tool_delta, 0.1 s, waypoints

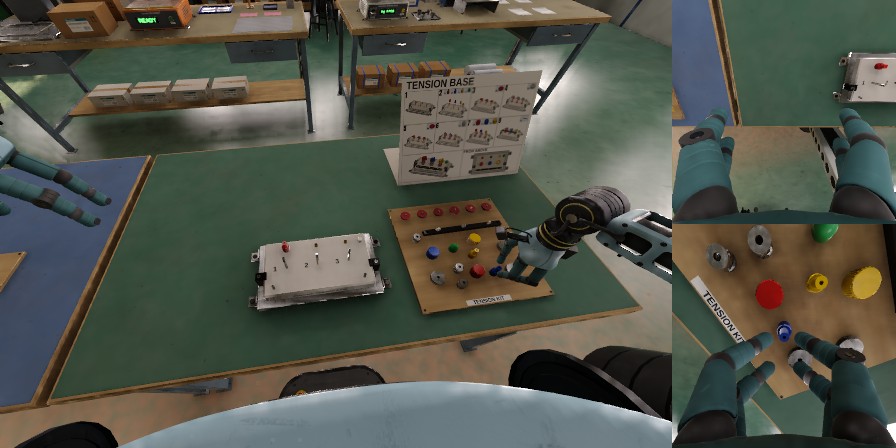R 414 529 247, 0 100 0, 33 0 95, 21, tips 18 -19 132, 19 19 131, -19 18 131, -19 -18 131. L -401 260 203, 0 100 0, 99 0 13, 112, tips 19 66 131, 19 -66 131, -19 -66 131, -19 66 131. Base. Camera 571, 0 81 58, 100 0 0

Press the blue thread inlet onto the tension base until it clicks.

R500499512500499500501t500500500i500500500m500499500r500501500 L500500500 B500499500
